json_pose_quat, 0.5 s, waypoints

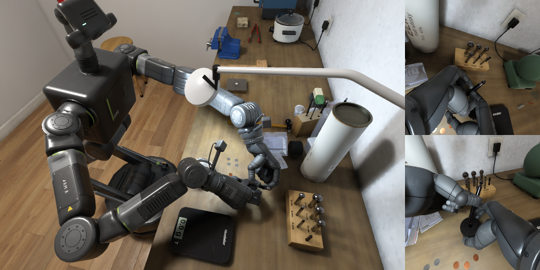R 638 -220 30, 35 54 -77, 84 -55 0, 49, tips 16 13 124, 24 76 125, 5 77 126, -10 43 56, -22 42 51. L 666 -252 91, -17 -83 -53, -91 -8 42, 0, tips 18 -36 106, 19 -55 108, 6 -45 62, -10 -43 56, -22 -42 51. Camera 588 -556 658, -17 64 -75, 98 21 -5
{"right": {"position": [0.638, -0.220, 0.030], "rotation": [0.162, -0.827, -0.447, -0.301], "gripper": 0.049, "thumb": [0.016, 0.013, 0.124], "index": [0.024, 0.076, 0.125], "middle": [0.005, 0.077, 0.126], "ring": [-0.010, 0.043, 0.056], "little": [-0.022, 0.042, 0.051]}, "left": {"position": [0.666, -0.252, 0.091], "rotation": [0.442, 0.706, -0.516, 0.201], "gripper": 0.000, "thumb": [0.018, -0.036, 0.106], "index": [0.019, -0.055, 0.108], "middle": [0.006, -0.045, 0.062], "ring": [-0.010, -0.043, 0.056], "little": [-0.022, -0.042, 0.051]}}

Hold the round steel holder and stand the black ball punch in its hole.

{"right": {"position": [0.637, -0.221, 0.031], "rotation": [0.163, -0.827, -0.446, -0.302], "gripper": 0.034, "thumb": [0.019, 0.042, 0.118], "index": [0.022, 0.061, 0.122], "middle": [0.005, 0.062, 0.122]}, "left": {"position": [0.663, -0.252, 0.092], "rotation": [0.441, 0.706, -0.516, 0.200], "thumb": [0.020, -0.051, 0.097], "index": [0.022, -0.041, 0.097], "middle": [0.006, -0.045, 0.063], "ring": [-0.011, -0.043, 0.055], "little": [-0.021, -0.041, 0.051]}}
